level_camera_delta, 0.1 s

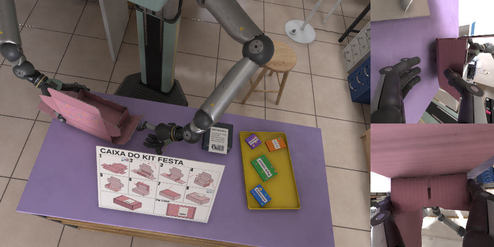R -371 1034 583, 78 54 -32, 38 0 92, 126, tips 0 -88 137, 23 75 146, 0 77 144, -23 78 142. L -64 1009 444, -77 61 21, -52 -78 36, 48, tips 0 34 145, 23 -33 147, 0 -32 146, -23 -32 146. Base. Camera 1899, 9 89 44, 99 -10 0

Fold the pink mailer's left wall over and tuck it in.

R500501500499500500500t500519509i500478506m500492503r500496502 L456506518497501506504t500502500i500499500m500498500r500498500 B500500500
